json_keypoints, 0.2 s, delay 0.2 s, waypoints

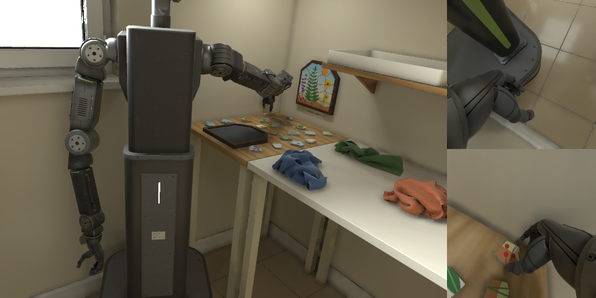R 567 -578 847, 0 1 -100, 97 25 0, 36, tips 13 6 104, 13 72 106, 5 37 62, -8 34 56, -18 33 50. L -64 266 370, -8 60 -80, 6 80 60, 40, tips 13 -13 104, 18 -66 105, 3 -66 106, -10 -66 102, -23 -68 92. Base. Camera -1234 24 1335, 91 -19 -37, -18 -98 8
{"right": {"points": [567.4, -579.3, 966.6, 540.0, -585.2, 846.6, 594.0, -571.5, 846.6], "thumb": [12.8, 6.0, 104.4], "index": [12.8, 72.0, 105.7], "middle": [4.9, 36.6, 62.3], "ring": [-8.4, 33.9, 55.6], "little": [-18.2, 32.9, 50.0]}, "left": {"points": [-53.6, 193.6, 465.0, -61.8, 289.8, 387.5, -65.5, 241.6, 351.6], "thumb": [12.7, -12.9, 104.4], "index": [17.6, -65.5, 105.2], "middle": [3.4, -65.9, 105.8], "ring": [-10.4, -66.0, 102.2], "little": [-22.9, -68.1, 91.8]}, "base": [0.0, 0.0, 0.000]}

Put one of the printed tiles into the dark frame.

{"right": {"points": [567.1, -578.5, 946.6, 540.0, -585.2, 826.6, 594.0, -571.6, 826.6], "thumb": [12.8, 5.9, 104.3], "index": [12.8, 72.1, 105.7], "middle": [4.9, 36.6, 62.4], "little": [-18.0, 32.9, 50.1]}, "left": {"points": [-53.3, 192.7, 464.2, -62.4, 289.5, 387.7, -65.7, 241.7, 351.2], "thumb": [12.8, -13.2, 104.0], "ring": [-10.4, -65.9, 102.2], "little": [-22.6, -67.3, 92.1]}, "base": [0.7, -0.5, 0.001]}
